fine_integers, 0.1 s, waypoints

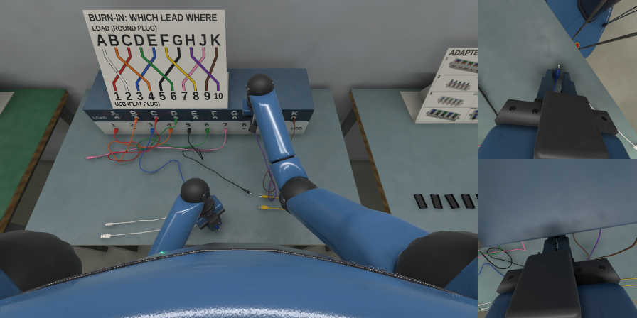R 623 -59 124, 23 0 -97, 0 -100 0, 8. L 258 84 21, -17 -14 -97, -63 77 0, 21. Base. Head 0 62. Camera 97 0 803, 47 0 -88, 0 -100 0
62313,-5940,12405,31171,76,3653,816,25797,8385,2088,9848,-27532,1146,2119,0,0,0,8,10816

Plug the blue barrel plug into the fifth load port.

62016,-5944,12494,31257,52,3571,0,25712,8379,1390,9860,-27571,1180,2119,-3,-13,-1,-172,10812
